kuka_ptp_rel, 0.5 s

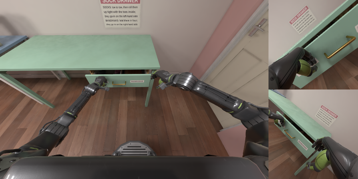R joints 49 54 -59 121 36 -52 48, 501 -138 254, 25 21 -94, 89 34 31, 56, tips 15 11 124, 21 83 125, 3 82 125, -13 83 122, -27 86 109. L joints 27 29 -31 73 14 -26 27, 645 261 85, 43 -4 -90, -90 8 -43, 6, tips 15 -36 124, 21 -57 125, 4 -57 125, -13 -58 121, -27 -60 109. Torso joints 373. Base. Head 0 52. Camera 96 0 696, 62 0 -79, 0 -100 0

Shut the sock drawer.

R: PTP_REL {A1 -0.04, A2 0.06, A3 0.03, A4 0.15, A5 -0.06, A6 -0.05, A7 0.08}
R: GRIP(56.6)
L: PTP_REL {A1 5.86, A2 -2.21, A3 -2.75, A4 -9.02, A5 3.09, A6 3.73, A7 -2.64}
L: GRIP(7.3)
